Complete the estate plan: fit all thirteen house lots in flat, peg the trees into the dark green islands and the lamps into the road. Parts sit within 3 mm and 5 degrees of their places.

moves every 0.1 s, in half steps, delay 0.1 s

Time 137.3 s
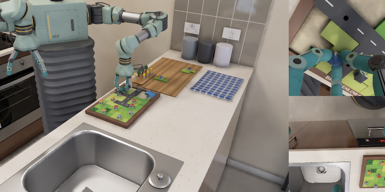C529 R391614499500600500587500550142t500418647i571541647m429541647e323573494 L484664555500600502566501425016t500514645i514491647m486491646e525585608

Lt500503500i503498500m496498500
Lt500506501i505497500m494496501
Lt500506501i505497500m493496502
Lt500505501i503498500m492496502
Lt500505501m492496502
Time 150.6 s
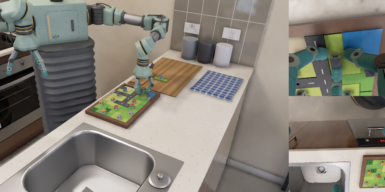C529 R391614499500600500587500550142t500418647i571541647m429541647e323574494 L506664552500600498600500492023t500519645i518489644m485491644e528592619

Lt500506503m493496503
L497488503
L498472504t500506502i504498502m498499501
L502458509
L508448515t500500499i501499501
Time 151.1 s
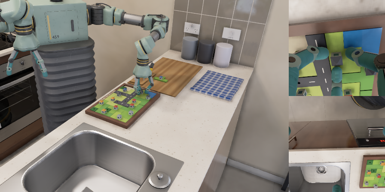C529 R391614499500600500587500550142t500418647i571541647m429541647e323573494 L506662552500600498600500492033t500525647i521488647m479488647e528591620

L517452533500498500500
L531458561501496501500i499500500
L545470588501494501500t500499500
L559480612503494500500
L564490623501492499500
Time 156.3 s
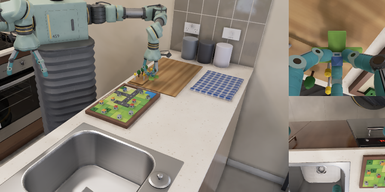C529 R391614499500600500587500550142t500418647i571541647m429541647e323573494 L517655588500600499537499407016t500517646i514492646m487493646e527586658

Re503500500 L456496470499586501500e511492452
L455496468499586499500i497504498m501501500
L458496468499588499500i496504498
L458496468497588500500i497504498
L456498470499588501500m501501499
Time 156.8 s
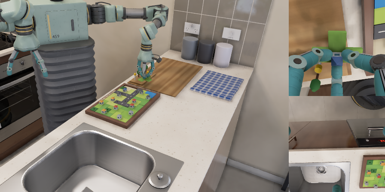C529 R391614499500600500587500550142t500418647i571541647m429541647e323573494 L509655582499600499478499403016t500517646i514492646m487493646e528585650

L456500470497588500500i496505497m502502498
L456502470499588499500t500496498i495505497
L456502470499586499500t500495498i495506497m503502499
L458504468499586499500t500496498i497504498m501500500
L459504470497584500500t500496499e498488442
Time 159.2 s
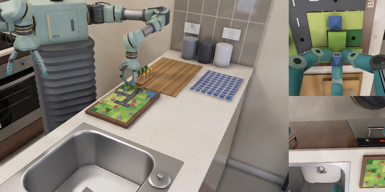C529 R391614499500600500587500550142t500418647i571541647m429541647e323573494 L490661568498600499400498500016t500517646i514492646m487493646e529582625

hold
L499502501500498500500
L499502501
L499506501
L499508501
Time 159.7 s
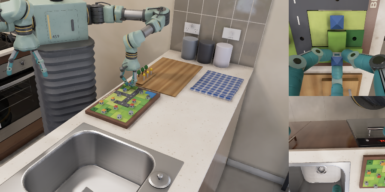C529 R391614499500600500587500550142t500418647i571541647m429541647e323573494 L491662568499600499400499497016t500517646i514492646m487493646e529583625

L499510501
L499510501t500496498m501499500
hold
L497502503
hold
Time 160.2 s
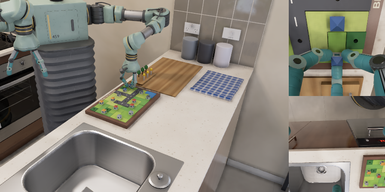C529 R391614499500600500587500550142t500418647i571541647m429541647e323573494 L490664568499600499400499497016t500516646i514492646m487492646e529584624

hold
Lt500496498m501501499
Lt500497498
Lt500499500i499501500
Lt500501500i501500500m499499500
L499498501t500502500i502499500m498498500
Lt500503500i503498500m497498500
Lt500504500i504498500m496498500
Lt500505501i506497501m494497501
Lt500505501i506497501
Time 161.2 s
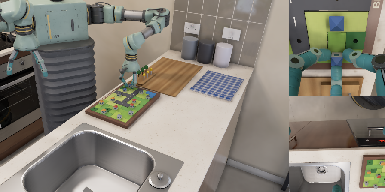C529 R391614499500600500587500550142t500418647i571541647m429541647e323573494 L490664568499600499400499497022t500519646i516490646m485490646e529584624

Lt500506502i506497501
Lt500506501
Lt500505501i504498500m499500500
Li502499500
Li501500500
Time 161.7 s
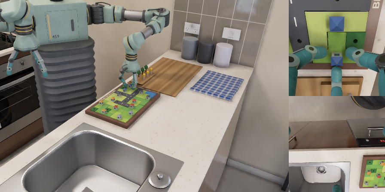C529 R391614499500600500587500550142t500418647i571541647m429541647e323573494 L490664568499600499400499497034t500525646i523487647m480488647e529584624

Li498501500
hold
Lt500502501i498501500
L500496503
L500482503
L498464504
L501446516500494500500t500499500
L506440533500488500500t500498499
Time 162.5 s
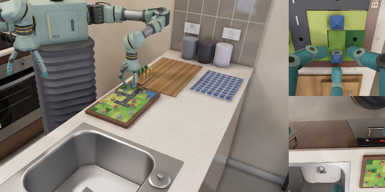C529 R391614499500600500587500550142t500418647i571541647m429541647e323573494 L491660568499600499400499496034t500526647i521488646m480488647e529582626

L514444560500476500500
L522452583501466499500
L526466603501458499500
L526476609501456499500
L525488604501458499500
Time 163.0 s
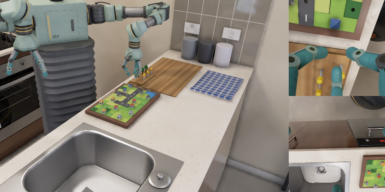C529 R391614499500600500587500550142t500418647i571541647m429541647e323573494 L495650584499600499403499474033t500524646i521488646m480488647e529580648

L523496593501462499500
L519504580501468499500
L515510564501474499500
L511518544501482499500
L506524527501488499500
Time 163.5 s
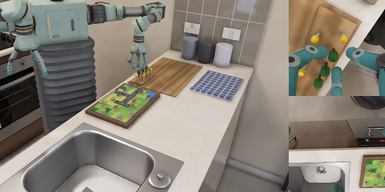C529 R391614499500600500587500550142t500418647i571541647m429541647e323573494 L500650601500600499412499452033t500524646i521488646m480488647e524584667

L501518513
hold
hold
hold
hold
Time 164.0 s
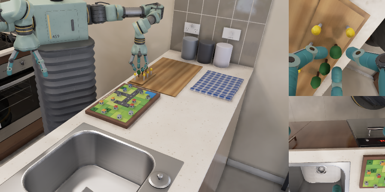C529 R391614499500600500587500550142t500418647i571541647m429541647e323573494 L501654604500600500415500447033t500524646i521488646m480488647e523586671

hold
L500508503
L503516503
L503524503
L501524501t500497500i497502500m503502500
L499518501t500491500i496502500m504503500
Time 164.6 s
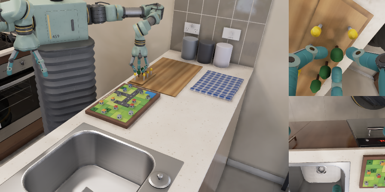C529 R391614499500600500587500550142t500418647i571541647m429541647e323573494 L501658605500600500415500447031t500524646i521488647m480488647e523587670

L497512503t500496500i496502500
Lt500496500i496502500m504503500
L497502500t500497500i496502500m504502500
Li496503500
L497498500t500498499i496502498m504502498
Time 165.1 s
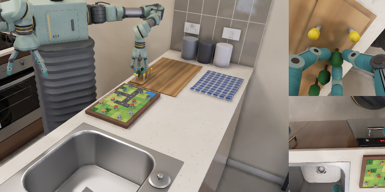C529 R391614499500600500587500550142t500418647i571541647m429541647e323573494 L501660605500600500415500447019t500517647i516491647m485491647e523587670

Lt500495497i492505495m508504495
hold
Li493504496
Li493503497m506504497
hold
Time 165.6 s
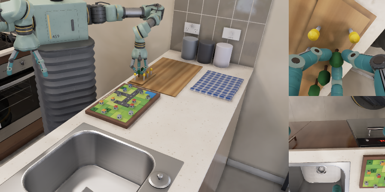C529 R391614499500600500587500550142t500418647i571541647m429541647e323573494 L501660605500600500415500447017t500517646i515492646m486492646e523587670

hold
L499478501
L499458501
L497436500
L495428494500502500500
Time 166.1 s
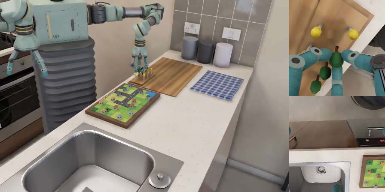C529 R391614499500600500587500550142t500418647i571541647m429541647e323573494 L501656604500600500415500447018t500516646i515491646m486492646e523587671

L484430474500508500500
L470438449501516501500e525460423
L456452419501526501500e534448383
L445462398500532500500
L437476384500536500500
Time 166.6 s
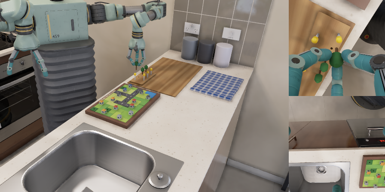C529 R391614499500600500587500550142t500418647i571541647m429541647e323573494 L496643595500600500410500457018t500516646i515491646m486492646e526581661

L433484379500538500500
L432492378500540500500
L432496378499540501500
L433500379499540501500
L433504379499538501500
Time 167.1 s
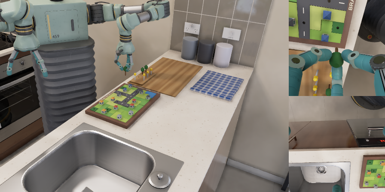C529 R391614499500600500587500550142t500418647i571541647m429541647e323573494 L480640565500600501401500488018t500516646i515491646m486492646e526572617

L433508379499538501500
L433510379497538500500
L436514380497540500500
L435516381497540500500
L437520384499538501500
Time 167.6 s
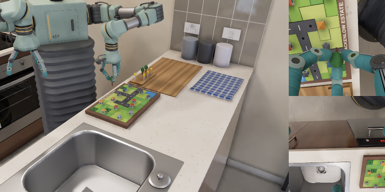C529 R391614498500600500587500550142t500418647i571541647m429541647e323573494 L467643540500600500401500515018t500516646i515491646m486492646e517571593

L440522387499536501500
L444526397499534501500
L450528410497530500500
L461530427499524499500
L470532443499518499500
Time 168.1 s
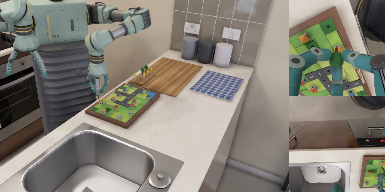C529 R390614498500600500587500550142t500418647i571541647m429541647e323573494 L454650515500600501409499542018t500516646i515491646m486492646e498575568

L480530464497512500500
L488528481499508501500
L496518493
hold
hold
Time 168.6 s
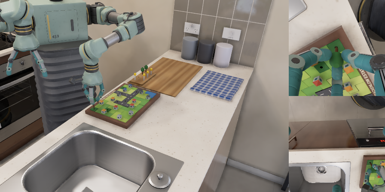C529 R390614498500600500587500550142t500418647i571541647m429541647e323573494 L451655509500600500412499547018t500516646i515491646m486492646e493579564

hold
hold
Lm505504498
L501498504
L503498506
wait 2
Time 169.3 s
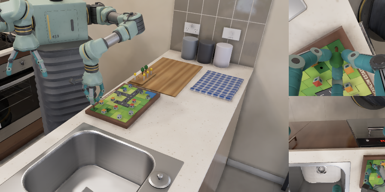C529 R390614498500600500587500550142t500418647i571541647m429541647e323573494 L451655510499600500412499547018t500516646i515491646m485492646e493579564

hold
L500500503499500499500
L501502501500500497500
hold
L501502504
L501504504
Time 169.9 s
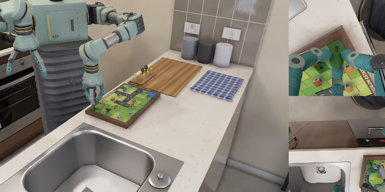C529 R390614498500600500587500550142t500418647i571541647m429541647e323573494 L451656510501600500412500547018t500516646i515491646m485492646e493579564

L501506504
hold
L500500503
hold
hold
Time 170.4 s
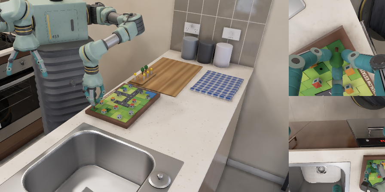C529 R390614498500600500587500550142t500418647i571541647m429541647e323573494 L451657510501600500412500547018t500516646i515491646m485492646e493580564

L500502503499500499500
L500504503500500497500
L500506503
L500504503501500499500
L500502503
